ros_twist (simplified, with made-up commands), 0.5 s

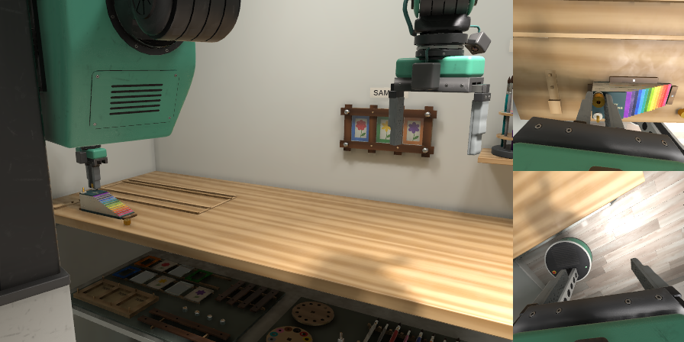R 362 -449 321, 0 0 -100, 0 -100 0, 110. L 253 623 78, 1 1 -100, 15 -99 -1, 20. Base. Camera -257 -757 424, 64 73 -22, 75 -66 -1

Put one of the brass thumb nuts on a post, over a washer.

right_twist: {linear: {x: 0.000, y: 0.000, z: 0.000}, angular: {x: 0.00, y: 0.00, z: 0.00}}
right_gripper: {position: 0.110}
left_twist: {linear: {x: -0.001, y: -0.001, z: -0.002}, angular: {x: -0.02, y: 0.00, z: 0.00}}
left_gripper: {position: 0.035}
cmd_vel: {linear: {x: 0.000, y: 0.000}, angular: {z: 0.000}}
